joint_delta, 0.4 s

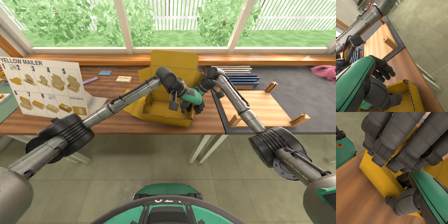R joints 48 20 -31 70 64 -93 -75, 533 -138 810, 1 -12 -99, -14 98 -12, 2, tips 18 40 122, 20 60 125, 4 55 123, -12 51 120, -27 57 109. L joints 59 17 -61 95 67 -69 -26, 447 -108 894, 8 -4 -100, -4 100 -4, 41, tips 15 -19 124, 21 -75 125, 4 -75 125, -13 -76 122, -28 -78 109. Torso joints 255. Base. Head 0 45. Camera 128 0 1301, 62 0 -79, -1 -100 0

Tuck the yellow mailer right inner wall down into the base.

R501499498496498501497498t500532482i500476489m501493497r500501500l500500500 L498513513458580488358501t500500500i500501500m500500500r500500500l500500500 B500500500
